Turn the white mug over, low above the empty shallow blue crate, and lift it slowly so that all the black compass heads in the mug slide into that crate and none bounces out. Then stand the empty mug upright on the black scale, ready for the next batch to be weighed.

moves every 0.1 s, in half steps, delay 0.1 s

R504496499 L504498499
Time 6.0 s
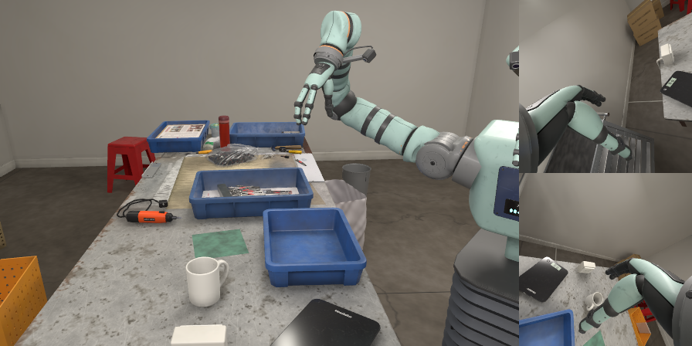C521 R533553465500600500431500427080t513490603i518589604m503590605e559558535 L603553392500600500569500572081t513510603i518411604m503410605e681517366

Rt500499500i500502500
Rt500493497i500508496m500505498
R504496501t500487493i500511494m500512494
Rt499483489i500517488m500516489
Rt500485488i500516488m500515488
Ri500511491m500511491
Ri500506494
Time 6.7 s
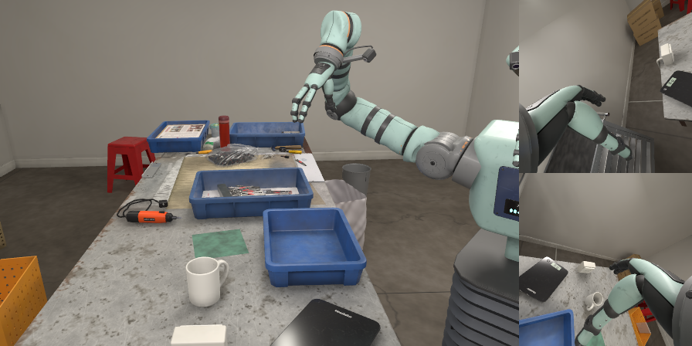C521 R533553465500600500431500427080t512473594i518604596m503605596e559558535 L603553392500600500569500572081t513510603i518411604m503410605e681517366

hold
hold
R504492501 L504492501
R506480503e504482503 L506478503e508478513
R506464503498500502500e509462509 L507464505498500502500e515456520
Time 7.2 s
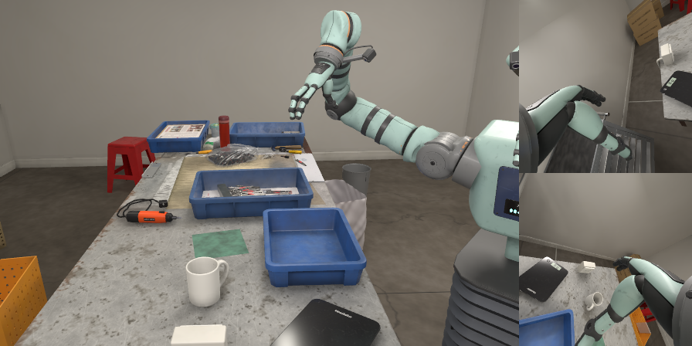C521 R533552465500600500431500427080t513469589i518610590m503611591e559558535 L603552392500600500569500572081t513510603i518411604m503410605e681517367

R509452505e514446512 L507452505e515446520
R509446505e517436510 L506448503e511448519
R504446501e517434508 L504448499e508452517
R502454498e517440508 L502454498e506456513
R502460498e515446510 L501460496e505460509
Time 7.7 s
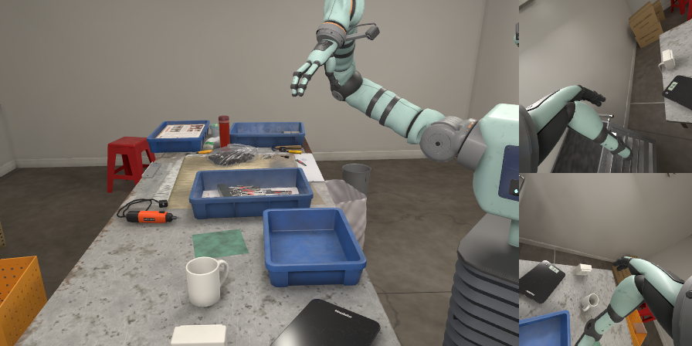C521 R534540466499600499431499427080t513469589i518610590m503611591e563543538 L604540394499600499569501572081t513510603i518411604m503410605e685503373

R502462498e515446510 L502462498e505460509
R504460499e515444510 L502460500e503458510
R504456501e517442510 L504458499e503458510
R504456499e519440508 L504458499e503460508
R502460498500500500500e517442506 L504460499e501462508
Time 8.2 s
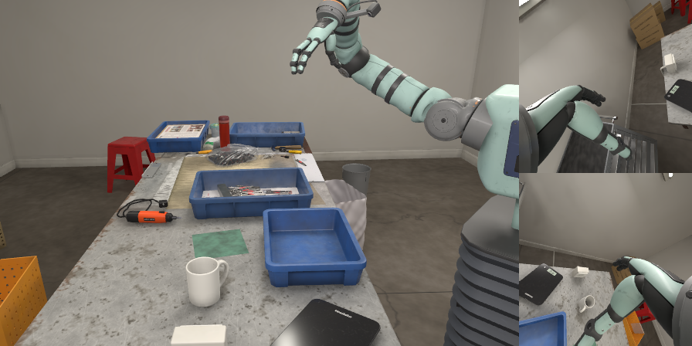C521 R533529466500600499431499427080t513469589i518610590m503611591e568527540 L603529393500600499569501572081t513510603i518411604m503410605e687491376

R500460498e519440506 L502462498e501462508
R500464498e519440506 L499464496e501462508
R502472498500500500500e517446508 L500472498502500500500e501464504
R504484497e511462507 L502484498e498474500
Re506482503
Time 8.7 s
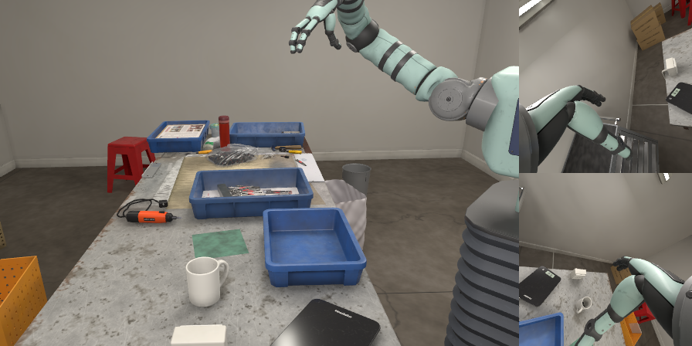C521 R533520465500600500431500427080t513469589i518610590m503611591e574511542 L603520393500600499569501572081t513510603i518411604m503410605e687481378

R502498500500500500500
hold
L504496499
hold
R501502504498502500500t500504504i500496504m500495504
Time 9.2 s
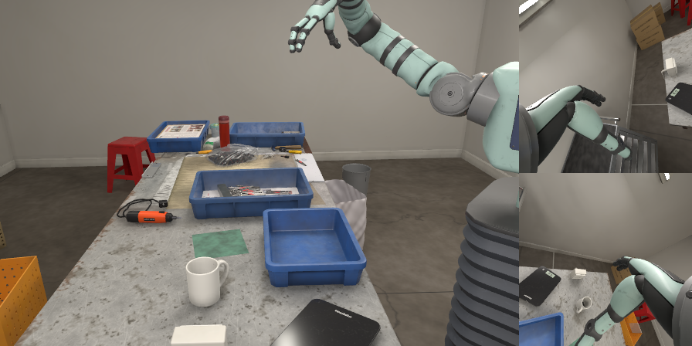C521 R532519465500600500431500427080t513469589i518610590m503611591e574509542 L603519392500600500569500572081t513510603i518411604m503410605e687480377

R489520509496506501500t500504503i500497502m500498501
R474542516492510499500t500501501i500499501m500498501
R460562519488514498500t500502502i500498501m500499501
R450578521486518498500t500508505i500493504m500495502e452630502
R445590523484522498500t500502502i500500501m500500501
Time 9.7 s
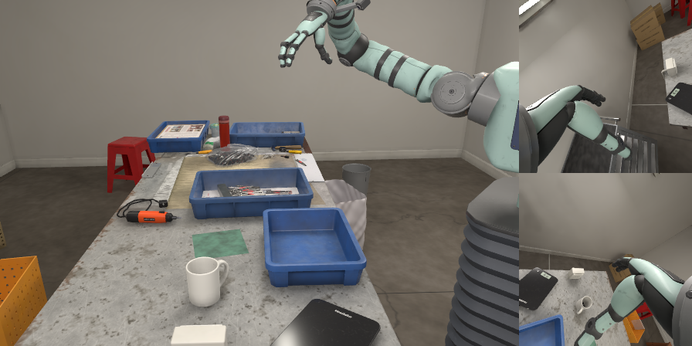C521 R528526467501600495427497431080t513472591i518607592m503608593e566526544 L603519393500600500569500572081t513510603i518411604m503410605e687479377

R445594525484524498500t500506504i500496503m500497502
R447596523484524498500t500497499i500502500m500501501
R446596521482524498500t500502501i500497502m500498501e507616495
R444600519480526499500t500496498i500502499m500501500e515616488 L504496499
R442602518480528499500e520608481
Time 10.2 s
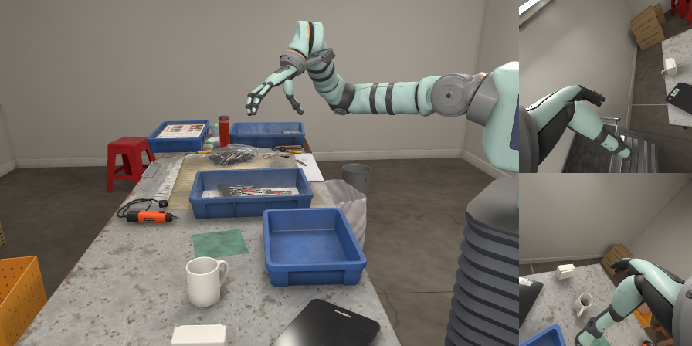C521 R512553473501598478414490449080t513476595i518604595m503605595e563560544 L603519393500600500569500572081t513510603i518411604m503410605e688479377

R442602516479528497500t500497498
R443602513477530497500
R445602511478530499500
R448602507476532499500
R448604503473534497500e530576450
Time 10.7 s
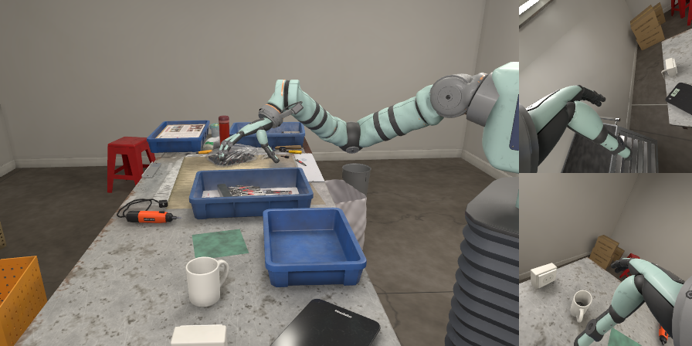C521 R495582477496591458404485477080t513473593i518605594m503606595e570586538 L602519392500600500569500572081t513510603i518411604m503410605e688480377

R449604499473536497500e528570440
R453604492471538498500
R456600486469540498500
R459594481469540496500
R467582478473536497500
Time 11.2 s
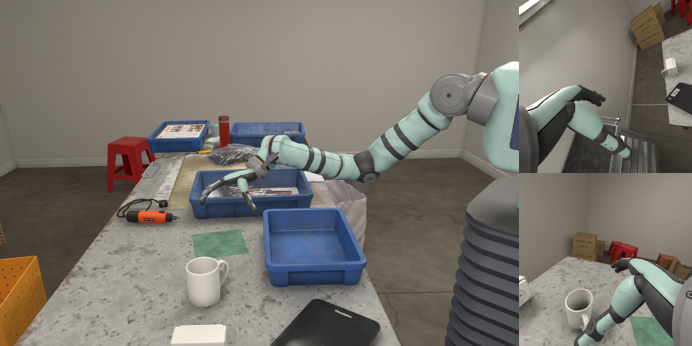C521 R479614475481576437402489517080t513473593i518605594m503606595e578604522 L603519392500600500569500572081t513510603i518411604m503410605e688479377

R475568477476532499500
R483552478480528499500
R489534481486520498500
R496516486492512499500
R499504496
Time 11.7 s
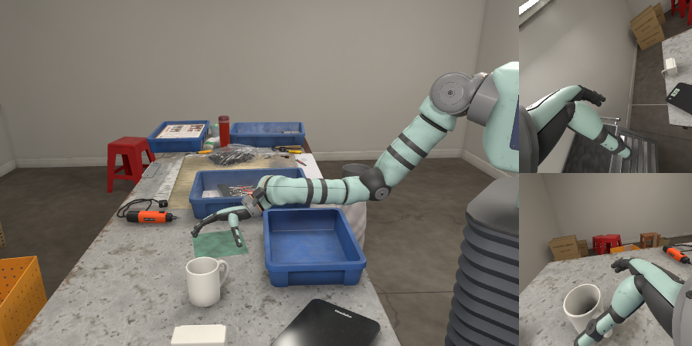C521 R471632469465562430410499544080t513473593i518605594m503606595e580610507 L603519392500600500569500572081t513510603i518411604m503410605e688479377

hold
hold
hold
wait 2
R504492499
R504490501
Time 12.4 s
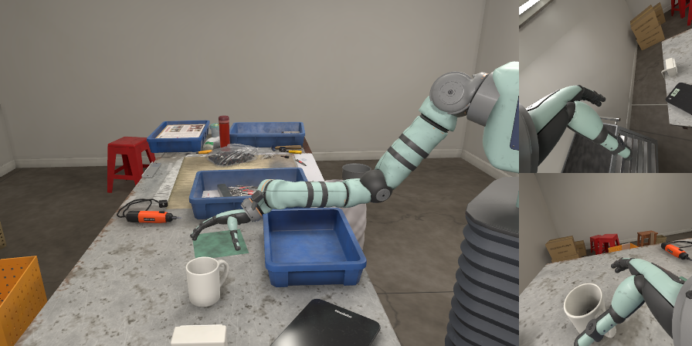C521 R471633468463561430411500546080t513473593i518605594m503606595e580610505 L603519392500600500569500572081t513510603i518411604m503410605e688479377

hold
hold
R502498498
R499508490
R493522479
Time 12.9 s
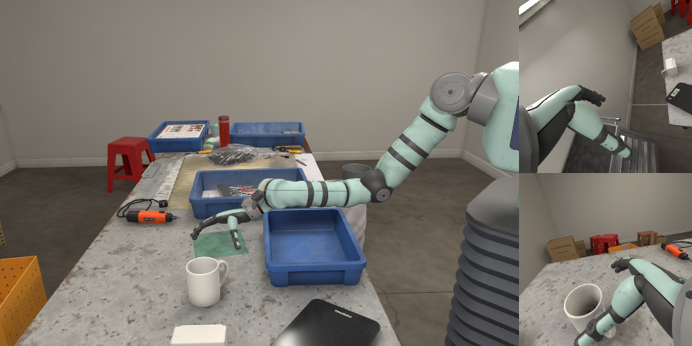C521 R471633468463561430411500546080t513473593i518605594m503606595e580610505 L603519393500600500569500572081t513510603i518411604m503410605e687479377

R488536469500502500500
R483542466
R486540468
R488534473500500502500
R491522481
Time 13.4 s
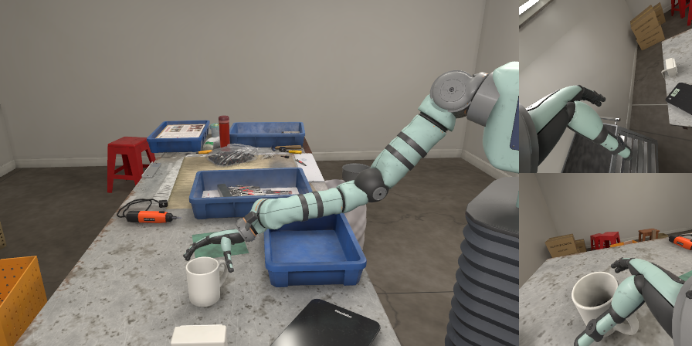C521 R467644459463561430412500547080t513473593i518605594m503606595e575606498 L603519392500600500569500572081t513510603i518411604m503410605e687479377

R496512488
R499504494
hold
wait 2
Rt500505504i500493505m500494504
hold
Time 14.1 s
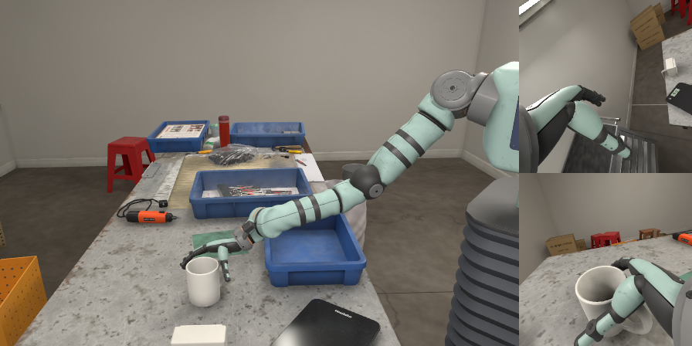C521 R465647457462561430412499547080t513473593i518605594m503606595e572603495 L603519392500600500569500572081t513510603i518411604m503410605e688479377

Ri500493504m500494504
Ri500493504m500494503
Ri500494503m500495503
Rt500502501i500496503m500495503
Rt500503502i500496503m500496503
